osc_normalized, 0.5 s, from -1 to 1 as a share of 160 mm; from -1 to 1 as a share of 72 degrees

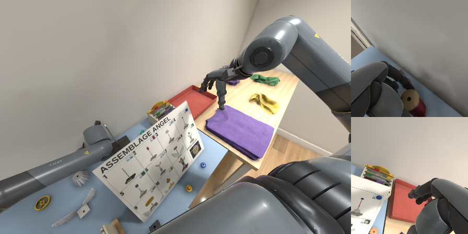R 400 -308 330, 0 0 -100, 100 0 0, 96, tips 17 -13 122, 29 106 124, 6 107 125, -18 107 121. L 533 244 36, 20 -2 -98, 4 -100 3, 29, tips 17 -15 124, 26 -77 125, 6 -44 75, -13 -40 66. Base. Head -24 47. Camera 124 -33 604, 63 -28 -73, -40 -91 0

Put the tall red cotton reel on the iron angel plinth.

[0.000, 0.000, 0.000, 0.000, 0.000, 0.000, -1.00, 0.000, 0.000, 0.000, 0.000, 0.000, 0.000, 0.000, 0.000, 0.000, 0.000, 0.000, 0.000, 0.000, 0.002, -0.008, 0.000, 0.000, 0.000, 0.56, 0.000, -0.032, 0.000, 0.001, 0.033, 0.000, 0.000, 0.000, 0.000, 0.000, 0.000, 0.000, 0.000, 0.000, 0.000, 0.000, 0.000]
